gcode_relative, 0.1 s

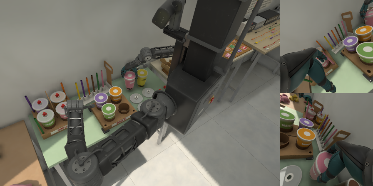R 507 -124 160, -1 1 -100, 77 64 0, 82, tips 16 0 125, 21 99 126, 3 96 125, -13 93 121. L 451 364 223, 0 0 -100, -94 34 0, 89, tips 14 5 124, 24 -98 126, 6 -99 125, -10 -40 66. Base. Camera -206 661 1151, 41 -53 -74, -75 -66 6

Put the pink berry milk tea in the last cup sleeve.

T1 G91 G1 X-15.9 Y7.8 Z9.3 A0.0 B0.0 C0.0 S67.0
